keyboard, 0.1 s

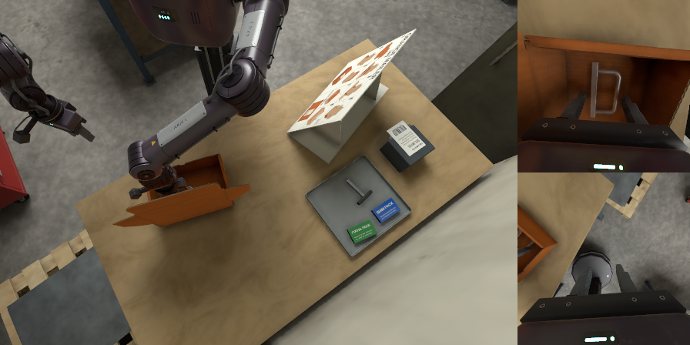R -517 714 359, 0 100 0, -95 0 32, 45. L -259 871 214, 0 100 -1, -29 1 96, 66. Base. Camera 1786, 1 95 32, 100 -1 0

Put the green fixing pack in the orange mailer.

L> d4 r19 w3
